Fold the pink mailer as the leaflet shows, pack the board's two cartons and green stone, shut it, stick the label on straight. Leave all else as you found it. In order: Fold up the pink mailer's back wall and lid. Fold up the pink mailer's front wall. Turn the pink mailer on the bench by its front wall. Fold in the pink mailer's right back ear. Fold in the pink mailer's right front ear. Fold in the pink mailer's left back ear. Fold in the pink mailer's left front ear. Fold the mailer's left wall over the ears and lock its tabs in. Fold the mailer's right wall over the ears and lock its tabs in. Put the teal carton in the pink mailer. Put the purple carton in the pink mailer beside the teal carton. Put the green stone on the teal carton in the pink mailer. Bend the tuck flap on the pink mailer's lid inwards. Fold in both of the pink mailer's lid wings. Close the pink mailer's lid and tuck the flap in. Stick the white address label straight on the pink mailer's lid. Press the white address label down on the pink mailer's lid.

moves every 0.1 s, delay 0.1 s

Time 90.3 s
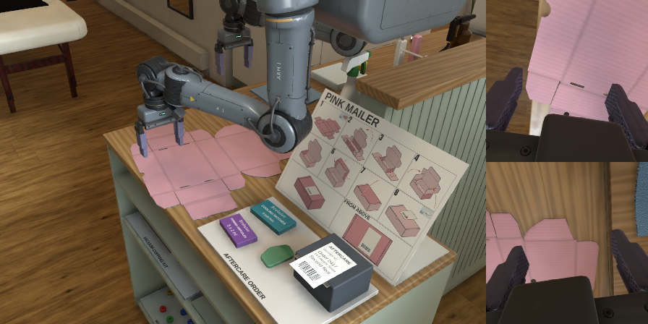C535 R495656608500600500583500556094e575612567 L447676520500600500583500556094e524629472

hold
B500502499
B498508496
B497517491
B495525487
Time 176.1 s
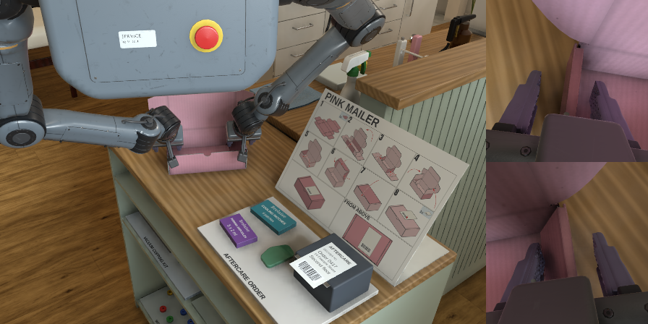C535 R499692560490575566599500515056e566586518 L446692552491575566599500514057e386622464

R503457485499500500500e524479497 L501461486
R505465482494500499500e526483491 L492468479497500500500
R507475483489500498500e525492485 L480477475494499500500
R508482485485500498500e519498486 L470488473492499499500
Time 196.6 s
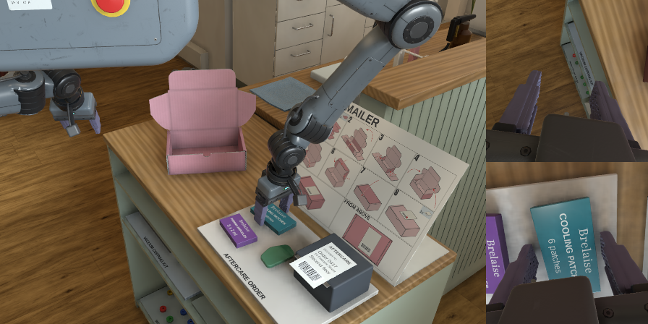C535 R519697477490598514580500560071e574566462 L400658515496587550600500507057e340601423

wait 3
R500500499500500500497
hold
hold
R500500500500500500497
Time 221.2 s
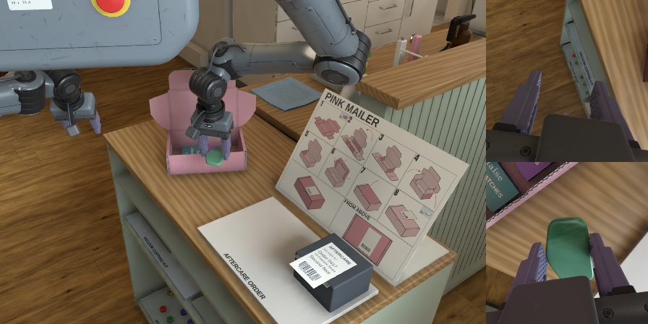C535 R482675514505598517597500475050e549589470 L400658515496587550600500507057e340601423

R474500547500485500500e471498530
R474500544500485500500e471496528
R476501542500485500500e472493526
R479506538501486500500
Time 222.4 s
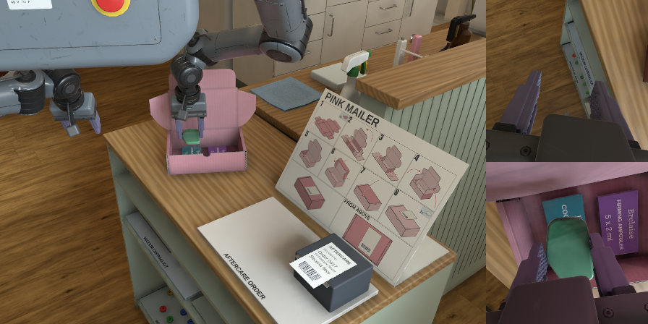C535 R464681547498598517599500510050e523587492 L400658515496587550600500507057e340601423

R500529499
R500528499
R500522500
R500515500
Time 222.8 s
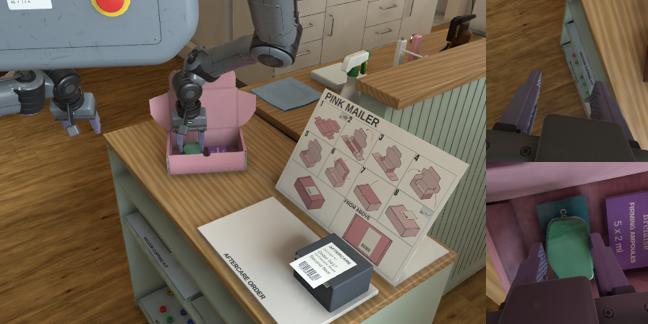C535 R464693547499599517599500510050e518589491 L400658515496587550600500507057e340601423

R500508500
R500503500
hold
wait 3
R500500499
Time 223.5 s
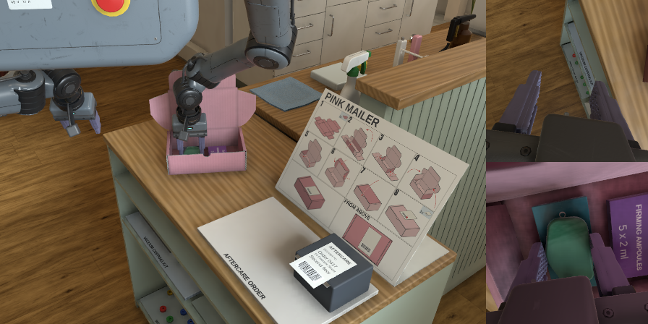C535 R464696547499598517599500510050e516590491 L400658515496587550600500507057e340601423

hold
hold
hold
R500501500500500500516
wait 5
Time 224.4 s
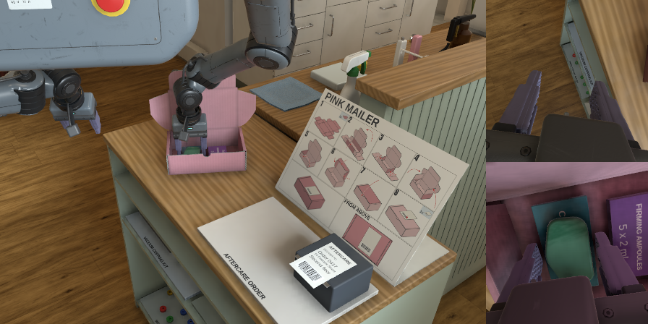C535 R464696546499599517599500510066e516590491 L400658515496587550600500507057e340601423

R500497500
R500492500
R501480500e514495503
R501462499e522491505
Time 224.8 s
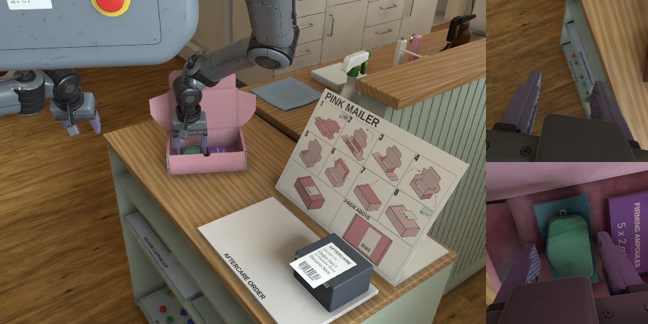C535 R464694546499599517599500510066e517590491 L400658515496587550600500507057e340601423

R509453495501500500500e531490500
R520457488502500501500
R531465479503500501500
R537470475504500500500
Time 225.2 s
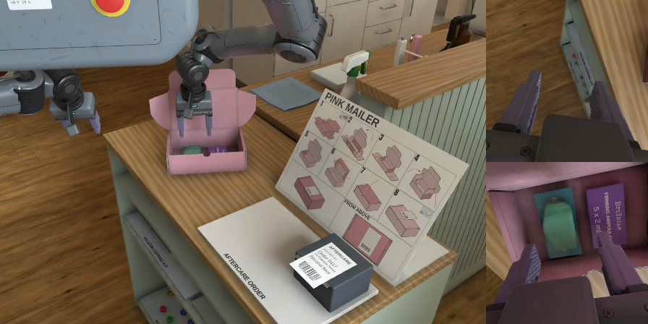C535 R470675542497598520599501511066e530586490 L400658515497587550600500507057e340601423

R529478480504500500500
R513490490
hold
hold
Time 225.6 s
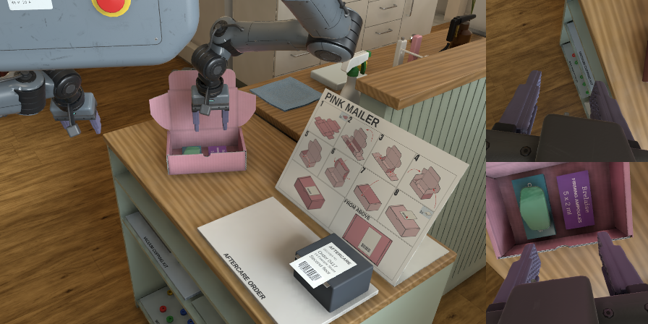C535 R479667536497597524599500511066e546583483 L400658515497587550600500507057e340601423

hold
R501500500
hold
R501500501
hold
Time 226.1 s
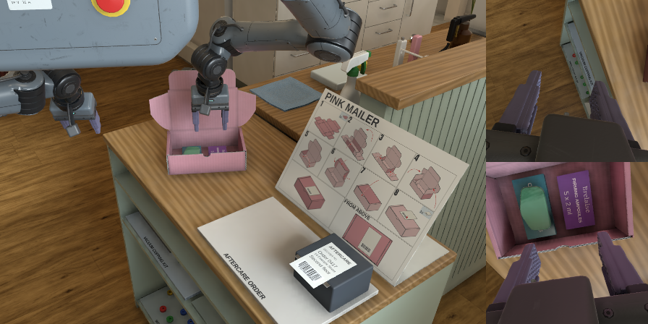C535 R479668536497597524599500511066e546583483 L400658515496587550600500507057e340601423

hold
hold
R499500500 L499500500 B500499499
R496500501 L497500499 B500498498
R493500501500499500500 L494500498500499500500 B500497495
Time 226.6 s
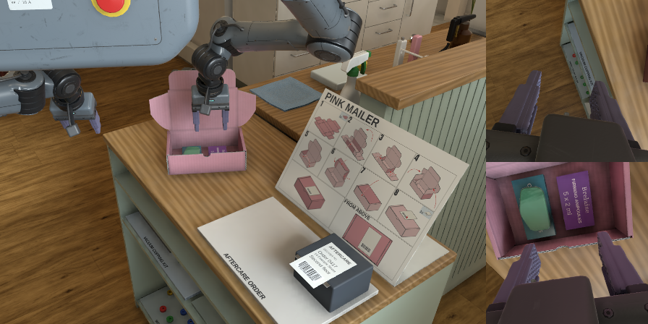C535 R480668536497597524599500510066e546583483 L400658515497587550600500507057e340601423

R489500502500498500500 L490500497500498500500 B500496492
R487500502500498500500 L487500497500498500500 B499495489
R484500503500498500500 L485500496500497500500 B499494487
R481501502500497500500 L483500495500497500500 B499493485
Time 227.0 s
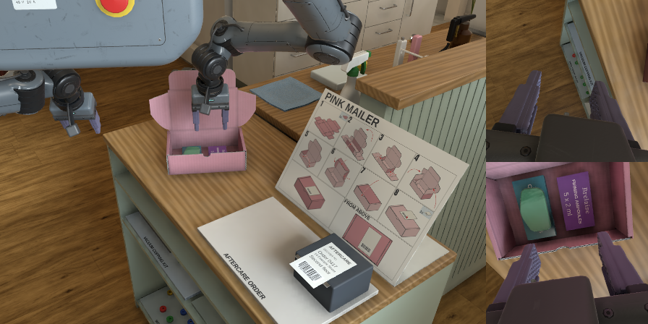C535 R480667536497597524599500510066e546584482 L400658515497587550600500507057e340600423

R477500504500496500500 L481500495500497500500 B499491484
R476500504500496500500e481502512 L478500494500496500500 B499490482
R474500504500496500500 L477500493500496500500 B499490480
R472499505500496500500 L475500493500496500500 B499490479
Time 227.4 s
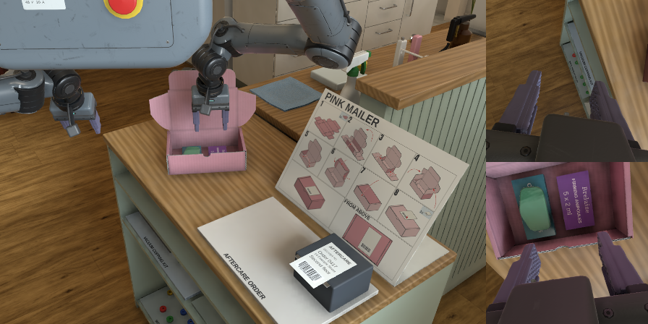C535 R480668536497597524599500511066e546585481 L400658515497587550600500507057e341598422

R471500504500496500500 L474500493500496500500 B499489478
R470500504500496500500 L474500493500495500500 B499488477
R471500505500496500500 L475500493500495500500e489489487 B499488477
R471499505500496500500 L474500493500496500500e488488487 B498489478
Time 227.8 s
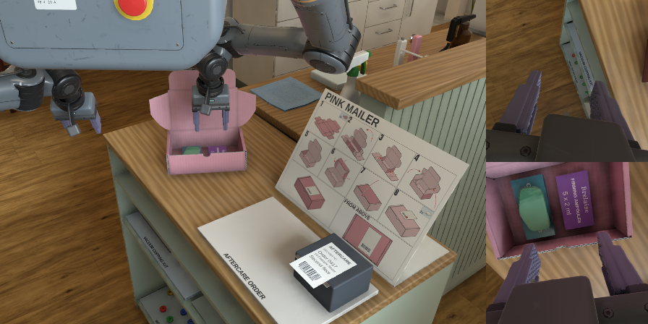C535 R480668536498597524599500510066e545587479 L401658516497587549600500507057e343596422

R470500505500495500500 L473499493500496500500e489490486 B498489478
R472501503500495500500 L475500492500496500500e491491486 B499490479
R475499504500496500500 L477500493500496500500e492491487 B499490480
R475499505500497500500 L478500495500496500500e492491489 B499490481
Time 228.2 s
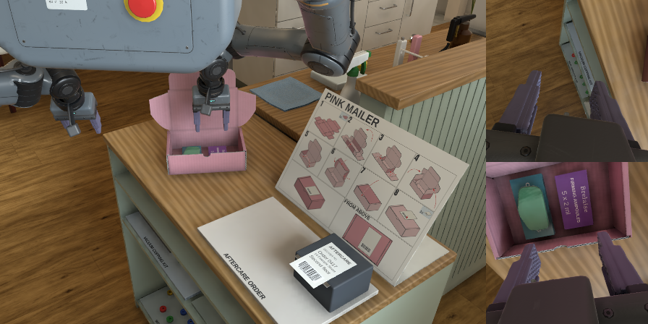C535 R480668536497597524599500510066e544587477 L401658516497587550600500507057e343591423

R477501503500497500500 L481500494500497500500e493491491 B499491483
R481500503501497500500 L483500495500497500500e494492492 B499493485
R483499503501497500500 L484500496500497501500e494493493 B499494487
R486500503500498500500 L488500497 B500495489
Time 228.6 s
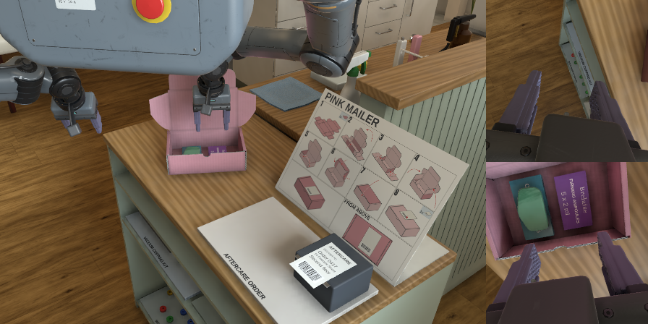C535 R480668536498597524600500510066e543587475 L401658516497587550600500507057e344587424

R490500502 L491500498500499500500 B500496492
R493500501500499500500 L493500499 B500497495
R496500500 L496500498500499500500 B500498497
hold
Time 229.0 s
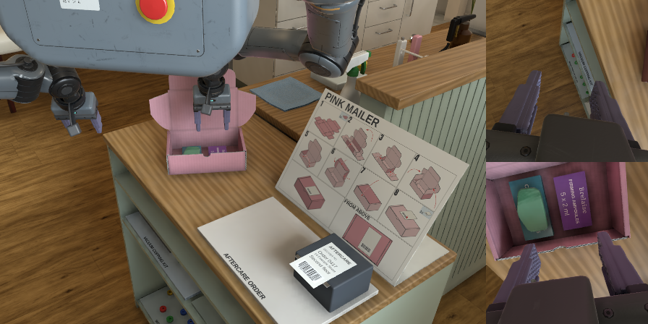C535 R481668536498597524600500510066e542586474 L401658516497587550600500506057e344585424

hold
hold
hold
hold
R501481509501500500490 L516507512
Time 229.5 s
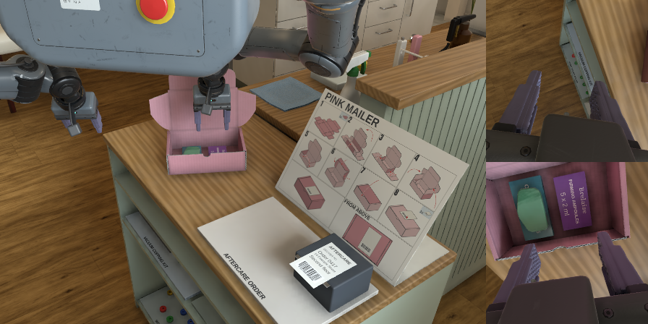C535 R481667536498597524600500510066e542586474 L401657516497587550600500507057e344585424

R502462518503500500500 L532514524500499500500
R505454524504500500500 L540515531
R504457521503500501500 L538516528500499500500
R501457520503500501500 L537516527500499500500
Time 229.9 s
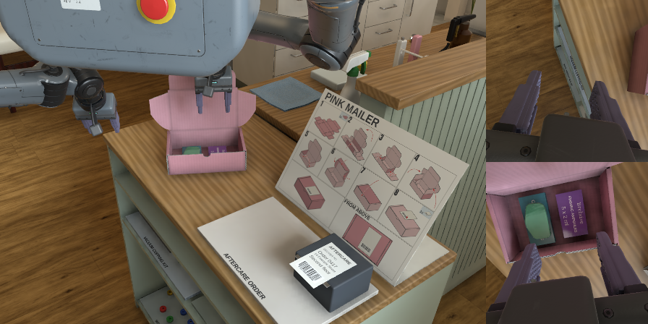C535 R482654542498596528600500510057e543583477 L413662525496587550600500507057e354594433

R503457522503500500500e498480516 L538516528
R502461526 L537516528500499500500
R501468531 L536517527
R499484534497500499500 L529521521501499500500
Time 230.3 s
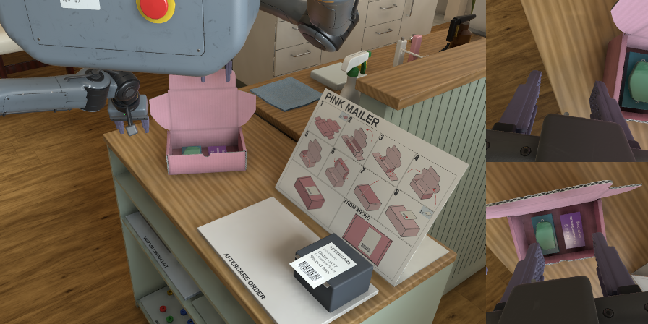C535 R483636552497595532600500510056e542575483 L429670537495587550600500509057e369602448

R497499536493500499500 L521526516
R496504526494500500500 L511521509
R499501511497500500500 L505508503
hold
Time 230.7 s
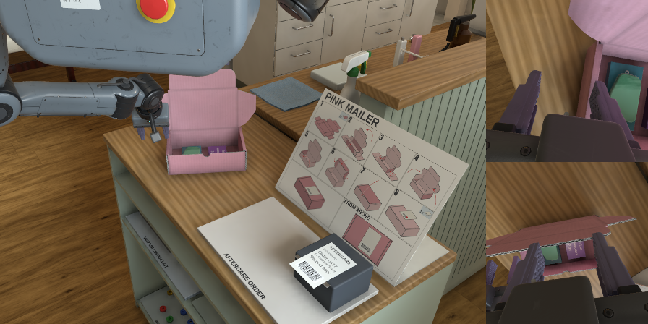C535 R482632566497597525600500510056e530563492 L439679545494586550599501510057e380605456

R500501499
L499500500
hold
hold
R499500500 L499501500
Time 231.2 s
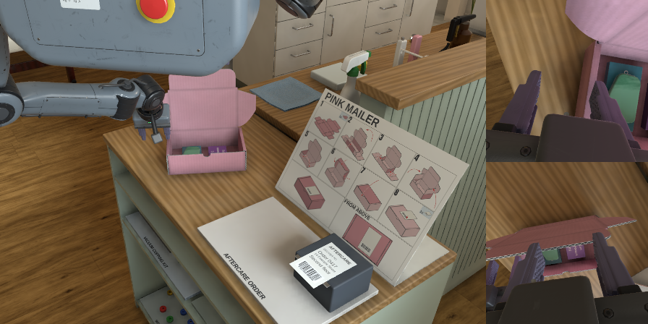C535 R482633567498597524600500510056e529563492 L439680544495586550600500510057e381605456

hold
R499500500 L499500500
hold
hold
R500504500 L500504500
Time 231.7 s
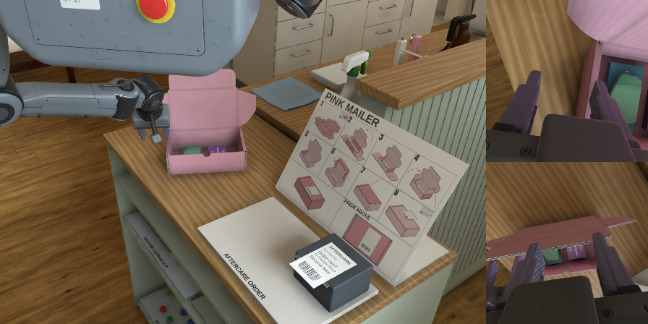C535 R482633567498597524600500510056e529563492 L439680544495586550600500510057e380605456

R500508500 L500508500
R500510500 L500510500
R500510501 L500509500
R500508501 L500505500
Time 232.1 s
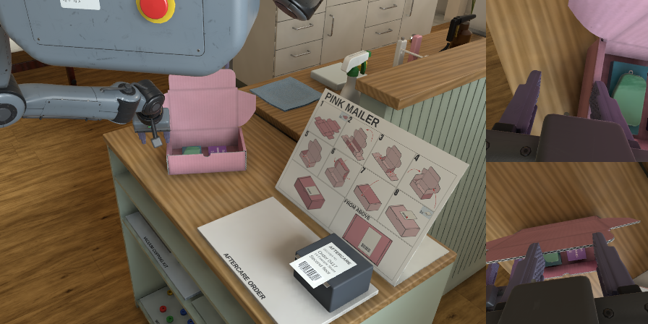C535 R482636567498597524600500510056e529563492 L439683545495586550600500510056e382605457

R500505499501500500500
R500504494
R501505489502500500500
R501506486503500500500
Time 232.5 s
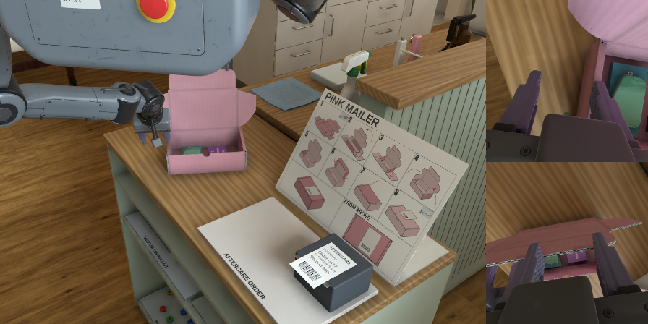C535 R482637566498597525600500510056e530565491 L439683545495586551600499510056e382606456

R502508484505500501500
R502512484508500501500
R502517483510500501500
R502524483509500501500
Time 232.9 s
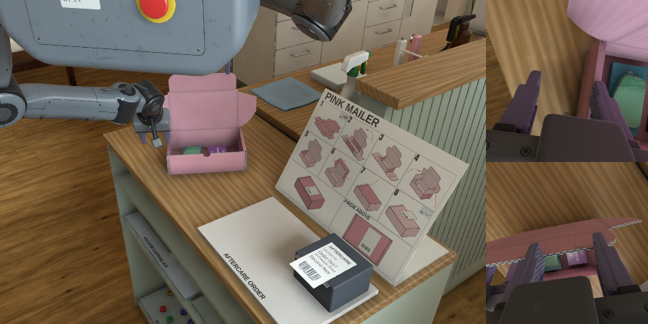C535 R482637561496593536600500510056e539572486 L439683545495586551600499510056e382606456

R501529484507500500500
R501528488506500500500
R501523493506499501500
R500522495505499501500
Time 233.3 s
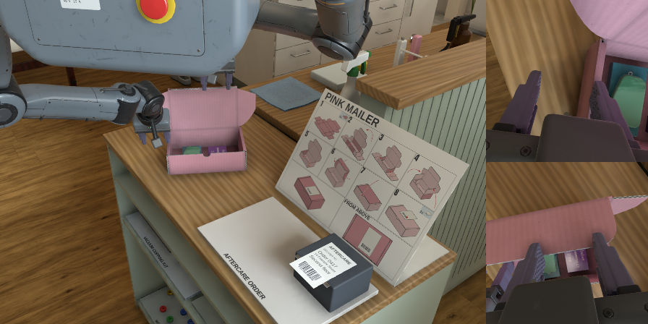C535 R483647555495588547600500510056e549580478 L439683545495586551599499510056e382606456

R500522497505500500500
R500522500505500500500e504500499
R500522502505500500500
R499521504504500500500
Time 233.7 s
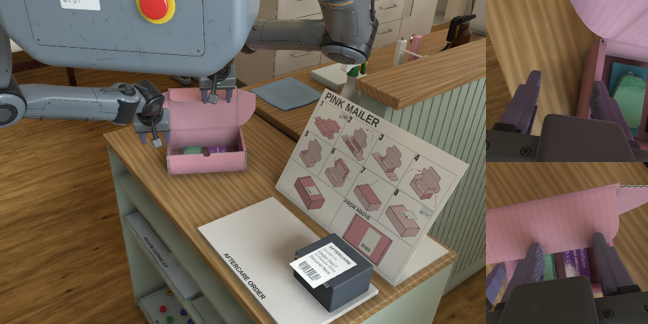C535 R483656555495584553600500510056e552581476 L439683545495586551599499510056e382606456

R499520506504500501500
R499517510504500501500
R501514508
R511504490497499498500
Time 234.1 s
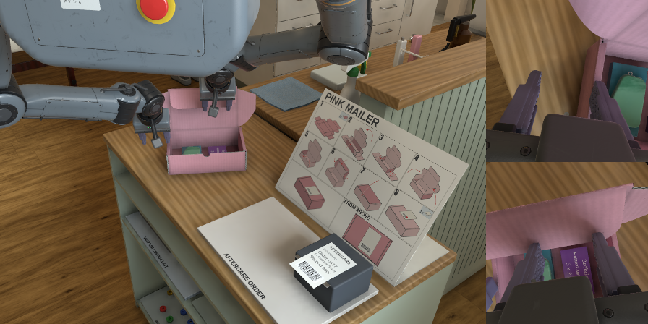C535 R483664558494581558600501510056e550582476 L439683545495586551599499510057e382606456

R524495472493498497500e527498491 L499500498
R536492474491497497500e531494490 L495485499497501501500e492498499
R541492486489496497500e525492493 L488469502494503501500
R542495502489496497500e515489501 L477463510490505501500
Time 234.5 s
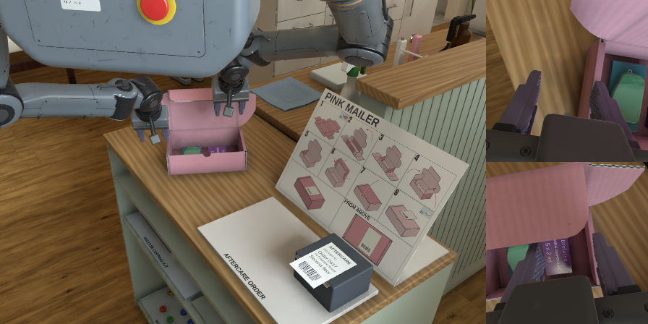C535 R494662549495587549599498514056e559581473 L438679544496588548600500509057e380606456

R543499514489496497500 L468468513486508502500
R545500518489495497500 L465473513484509503500
R543500519490495497500 L469478515484508503500
R541500521490496496500 L482485528490505501500
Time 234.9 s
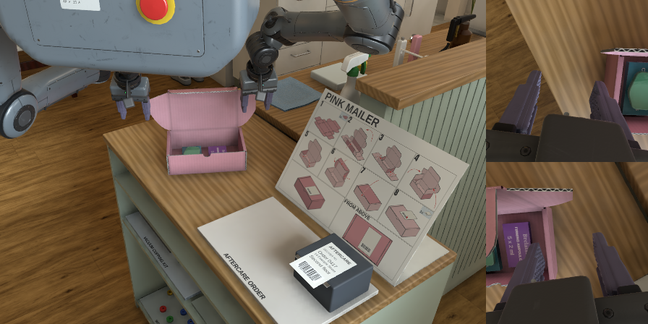C535 R513662555495594534598497521056e563575475 L424665550497596529600504497057e388608452

R534500524490496497500 L494490540496502500500
R516500528494497498500 L498494530
R501500532498499499500
R494502526
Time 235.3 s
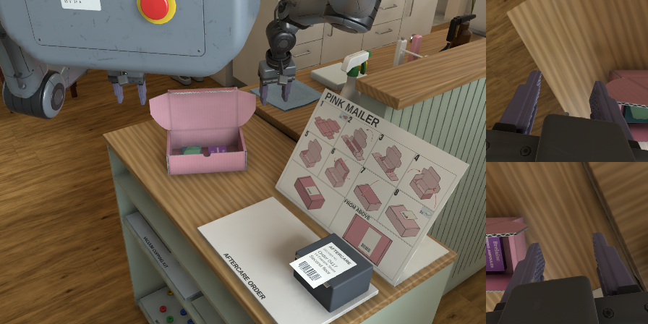C535 R524662567497597523596496527056e554569484 L421661562498597523600504493057e398607464

R497500514
hold
hold
hold
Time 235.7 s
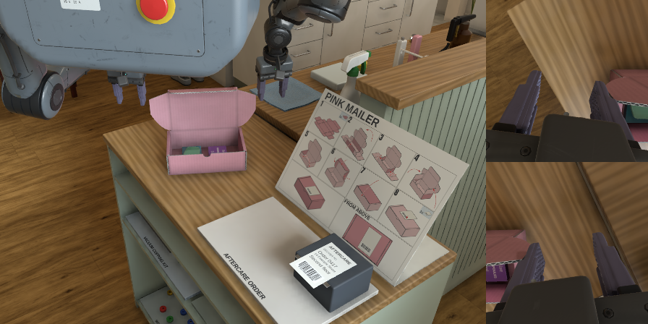C535 R523662572497597523596496527056e542565490 L421662562498597523600504493057e398606465

R495501501 L504500501
R491501501499499500500 L509500501499499500500
R491500500 L509500500
R494499499 L507499500500501500500
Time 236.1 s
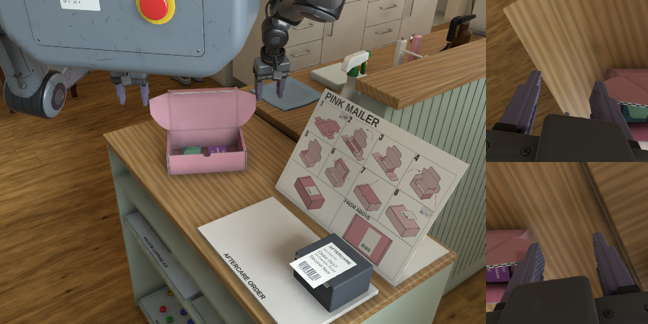C535 R520662572497597522596496528056e539565490 L424662562498597522600504494057e398606465

R497500494500497499500 L505500495500504501500
R496499490500493498500 L506499491500507502500
R493499488500487498500 L509499490500512502500
R489498489500483497500 L512498491500517503500
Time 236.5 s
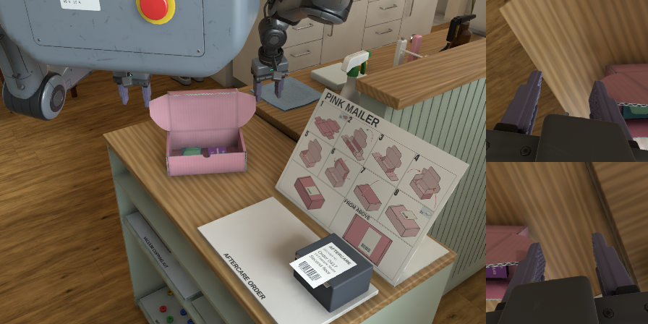C535 R520662569499597522594493534054e543566489 L425661559497597523599506486055e398607464

R485498489500481497500 L515498492499519504500
R481498489500481498500e507497500 L518497494499519503500
R483499492501481497500e503495502 L518498497500518503500
R486500496501482496500e498496502 L514500499500518503500
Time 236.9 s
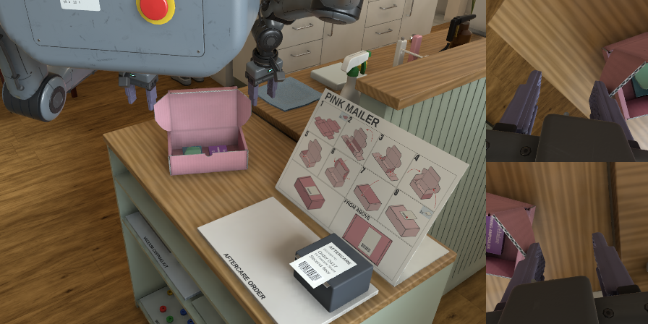C535 R515661565498597522580488559055e547565488 L431661556497597522591512460056e398607464

R487500498500482496500 L512500501499518503500
R487500499500481497500 L512500502499518504500
R489500501500481496500 L512500503500519504500
R489500502501482496500 L510500503500519504500
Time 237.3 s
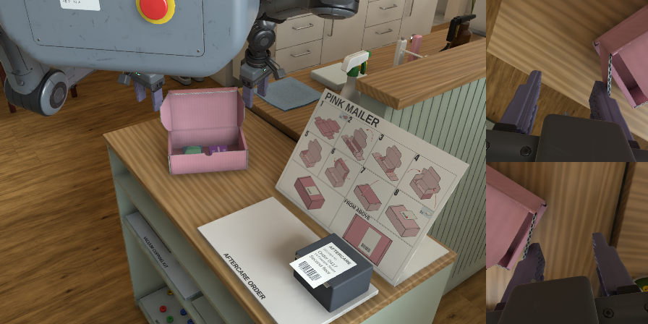C535 R510661564497597522560484579055e546564489 L436660557497597523575517436056e399605467

R489500503501482496500 L509500504499518504500
R491499503500482496500 L509500505499518504500
R491499503500482496500 L509499506500518504500
R491499503501482496500 L507499505500518504500
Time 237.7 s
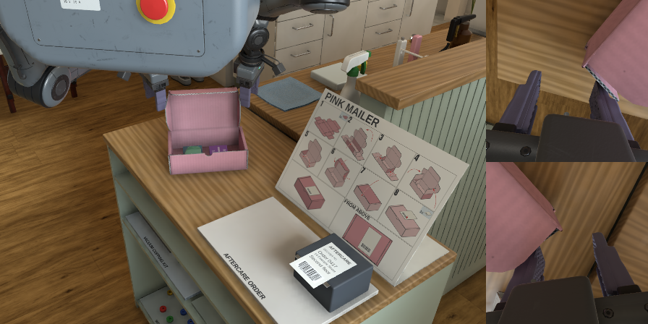C535 R506660566497598522534480592056e541562491 L440660559497597523553520418056e399603473

R491499503501482496500 L507499504499518504500
R493500502500482496500 L507500504499518504500
R494500502500483496500 L507500503500518504500
R493500501501482496500 L506500503500517504500
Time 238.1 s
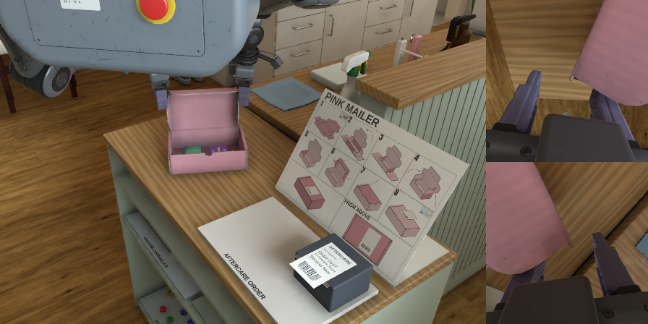C535 R502660567498598522506478597056e536560493 L443660561497597522526522406057e398600478

R493501501501482496500 L506501503499517504500
R493501501500482496500 L506501503499518504500
R493501500500482496500 L506501502500518504500
R493501499501482496500 L506501501500518504500
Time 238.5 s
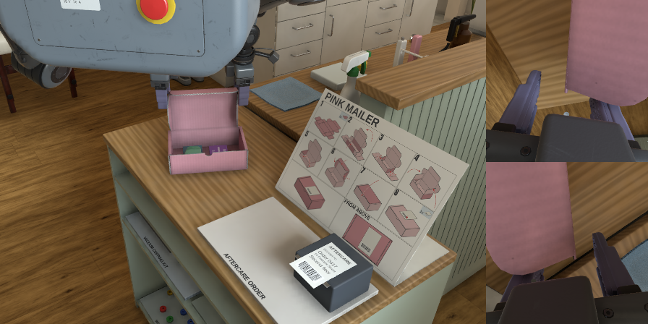C535 R500660567498598522477478595056e533558494 L445660562497597522498522403057e398597483

R494501499501482497500 L506500500499518504500
R495501499500483497500 L506500500499517503500
R495501498500483496500 L506500500500517503500
R494501497500483496500 L505501499500517504500
